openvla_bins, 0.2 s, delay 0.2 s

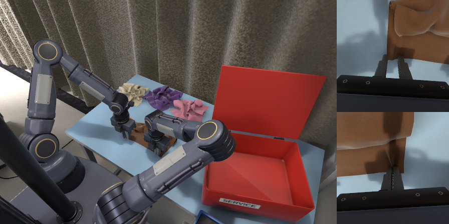R -50 188 1005, 0 70 71, 83 40 -39, 2. L -210 117 1066, 0 70 72, 88 34 -32, 22. Base. Camera 868, 0 -70 -72

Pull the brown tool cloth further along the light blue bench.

128 128 128 128 128 128 0 128 128 129 128 128 128 51 128 128 128
